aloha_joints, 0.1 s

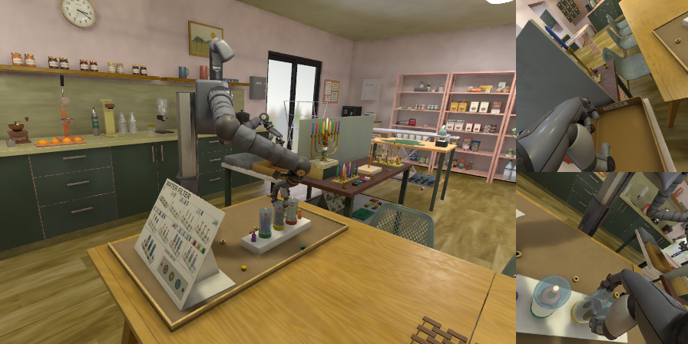R joints 2 75 -26 80 111 -84 -124, 316 -486 913, 0 0 -100, -37 93 0, 46, tips 14 16 124, 24 77 125, 6 77 125, -10 41 62, -21 40 56. L joints 4 32 12 117 51 -88 -21, 461 320 1018, 0 0 -100, -86 51 0, 28, tips 16 -17 107, 16 -77 108, 6 -44 74, -10 -40 66, -21 -39 59. Torso joints 838. Base. Camera 55 -1550 1361, 14 95 -27, 99 -14 3
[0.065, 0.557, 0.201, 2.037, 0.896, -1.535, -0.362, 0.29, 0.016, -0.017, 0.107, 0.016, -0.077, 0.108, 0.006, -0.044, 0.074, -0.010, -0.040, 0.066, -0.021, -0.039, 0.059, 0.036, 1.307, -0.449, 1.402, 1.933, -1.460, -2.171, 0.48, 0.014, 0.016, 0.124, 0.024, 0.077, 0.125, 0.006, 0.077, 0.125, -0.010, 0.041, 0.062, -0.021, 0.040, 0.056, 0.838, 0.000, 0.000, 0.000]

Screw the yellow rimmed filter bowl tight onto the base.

[0.066, 0.557, 0.200, 2.036, 0.896, -1.535, -0.362, 0.29, 0.016, -0.017, 0.106, 0.016, -0.076, 0.107, 0.006, -0.044, 0.074, -0.010, -0.041, 0.066, -0.021, -0.039, 0.059, -0.276, 1.462, -0.350, 1.472, 2.266, -1.085, -2.000, 0.32, 0.017, 0.033, 0.121, 0.023, 0.068, 0.124, 0.006, 0.068, 0.123, -0.010, 0.041, 0.059, -0.020, 0.040, 0.055, 0.838, 0.000, 0.000, 0.000]
